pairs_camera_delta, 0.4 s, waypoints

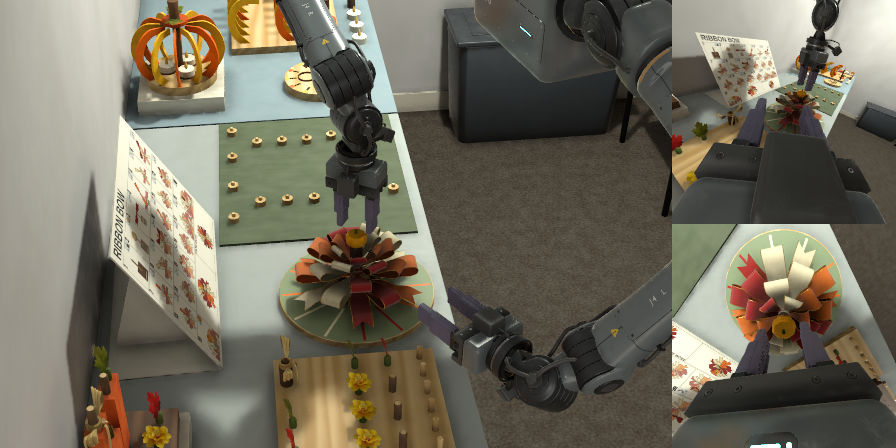R 37 -6 1825, 2 80 60, 91 24 -35, 44. L 155 122 1554, -62 -46 63, 78 -38 50, 49. Base. Camera 1255, -2 -80 -60

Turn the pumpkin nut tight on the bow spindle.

R: position x=+30 y=-48 z=-27 rotation rx=+0.1 ry=-0.1 rz=-0.2 | L: position x=+0 y=+0 z=+0 rotation rx=+0.0 ry=+0.1 rz=+0.1 | base forward=+0 left=+0 turn_left=+0.0
